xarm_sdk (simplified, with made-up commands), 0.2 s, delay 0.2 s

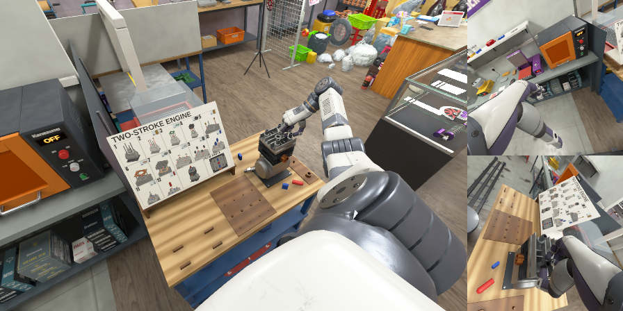R 410 -668 240, 0 0 -100, 61 79 0, 10, tips 17 29 107, 17 65 108, 7 44 74, -10 41 66, -21 39 59. L 396 466 515, 0 -17 -98, -100 -1 0, 96, tips 15 12 123, 21 -106 124, 4 -106 125, -13 -107 122, -28 -104 102. Base. Head -44 47. Camera 108 -56 815, 49 -47 -73, -70 -72 0
right.set_servo_cartesian([409.9, -668.1, 240.3, 179.8, 0.1, 142.2])
right.set_gripper_position(90)
right.move_thumb(17.5, 29.2, 106.5)
right.move_index(17.4, 65.1, 108.3)
right.move_middle(6.7, 43.7, 73.8)
right.move_ring(-9.9, 40.6, 66.0)
right.move_little(-21.0, 39.3, 59.2)
left.set_servo_cartesian([395.5, 465.9, 514.5, -180.0, -10.0, -89.7])
left.set_gripper_position(850)
left.move_thumb(15.0, 12.0, 123.1)
left.move_index(21.1, -105.6, 124.2)
left.move_middle(4.0, -106.2, 125.3)
left.move_ring(-12.6, -106.9, 121.5)
left.move_little(-28.2, -104.4, 102.2)
base.move(0.0, 0.0, 0.0)
head.move(-44.1, 46.9)

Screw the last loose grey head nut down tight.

right.set_servo_cartesian([408.4, -667.4, 241.8, 179.6, 0.2, 147.3])
right.set_gripper_position(94)
right.move_thumb(17.1, 28.8, 106.4)
right.move_index(17.3, 65.0, 108.4)
right.move_middle(6.6, 43.9, 73.5)
right.move_ring(-10.0, 40.6, 66.0)
right.move_little(-21.4, 39.3, 58.6)
left.set_servo_cartesian([395.3, 466.1, 514.3, -180.0, -10.0, -89.7])
base.move(0.1, -0.1, 0.0)
